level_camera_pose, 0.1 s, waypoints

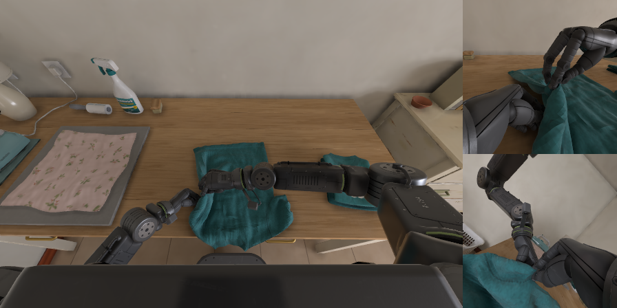R -87 513 215, -57 82 0, -82 -57 0, 0, tips 11 33 105, 19 41 105, 3 42 106, -11 38 102, -23 40 92. L -108 577 201, 70 72 0, 0 0 -100, 0, tips 14 -40 105, 20 -47 107, 4 -34 102, -11 -39 102, -23 -40 92. Base. Head 0 54. Camera 1403, 0 81 58, 100 0 0
R478628304443582500418443500000t500500500i500500500m500500500r500500500l500500500 L473644300570572500500500400000t500500500i500500500m500500500r500500500l500500500 B500500500 E500500

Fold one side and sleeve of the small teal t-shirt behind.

Rt507536478i496478488m502488493r501501501l499501500 Lt505463478i494528487m500503498 B500501500 E497499
